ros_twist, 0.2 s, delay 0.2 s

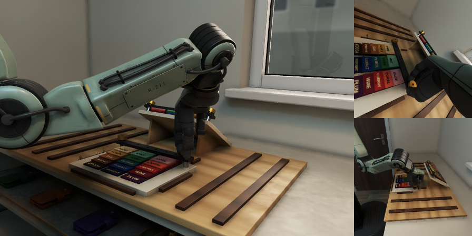R 468 -348 70, 0 0 -100, 90 43 0, 15, tips 20 39 147, 30 73 148, 8 75 148, -13 48 75. Camera -166 -533 277, 93 31 -20, 32 -95 3

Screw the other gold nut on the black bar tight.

twist: {linear: {x: 0.002, y: -0.001, z: 0.001}, angular: {x: 0.01, y: 0.00, z: -1.52}}
gripper: {position: 0.000}
thumb: {thumb_x: -0.006, thumb_y: -0.038, thumb_z: 0.019}
index: {index_x: 0.004, index_y: 0.017, index_z: 0.008}
middle: {middle_x: 0.002, middle_y: 0.013, middle_z: 0.008}
ring: {ring_x: 0.000, ring_y: 0.005, ring_z: -0.014}
